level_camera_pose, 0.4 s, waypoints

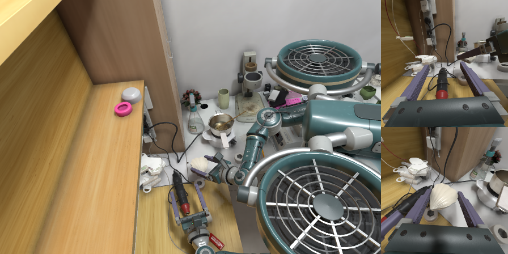R -52 754 549, -64 43 64, 71 0 71, 67. L -112 752 432, -28 0 96, 96 0 28, 80. Camera 852, -9 70 71, 99 12 0
R487689387436543564571500571067 L472688358472500596596500528080

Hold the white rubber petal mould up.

R482676372419537546549500587065
